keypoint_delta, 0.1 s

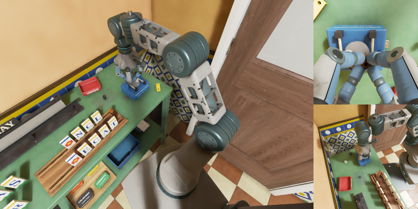R -129 529 544, 0 100 0, -100 0 -9, 13, tips 0 -15 157, 15 0 157, 0 17 156, -17 0 157. Base. Camera 636, 0 81 59, 100 0 0

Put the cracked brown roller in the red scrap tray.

R485469502487500499513500501t500513494i483500491m500486493r519500490 B500500500
